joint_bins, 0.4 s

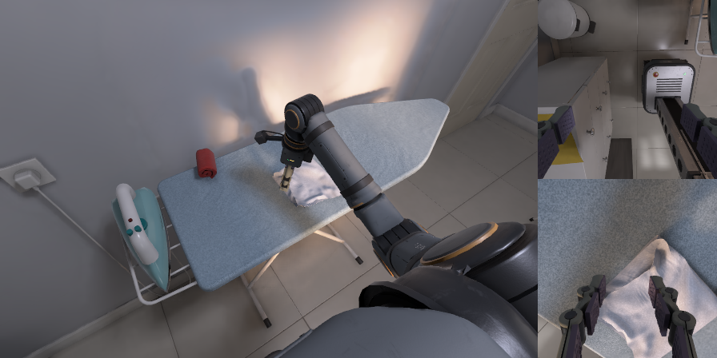R joints 15 29 103 33 -109 -35, 494 -329 939, 11 5 -99, 67 -74 4, 47. L joints 1 137 117 134 -71 19, 402 337 1197, 0 0 -100, 0 -100 0, 106. Torso joints 771. Camera 119 -40 1501, 54 -33 -77, -52 -85 0

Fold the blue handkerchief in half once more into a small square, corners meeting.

113 137 144 140 129 227 96 128 128 128 128 128 128 255 128
